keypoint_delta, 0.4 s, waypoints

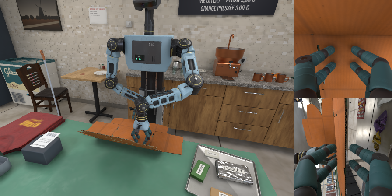R -70 577 898, -26 20 -94, 6 98 19, 23, tips 19 -20 131, 19 20 131, -19 20 131, -19 -20 131. L -22 566 682, 0 100 0, -96 0 27, 30, tips 19 23 131, 19 -23 131, -19 -23 131, -19 22 131. Base. Camera 1364, 1 41 91, 100 -2 0

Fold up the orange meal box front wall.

R496502487502518504500486498t500509500i500491500m500491500r500507500 L501505499496501503504500501t499500501i500500500m500500501r500501500 B500500500
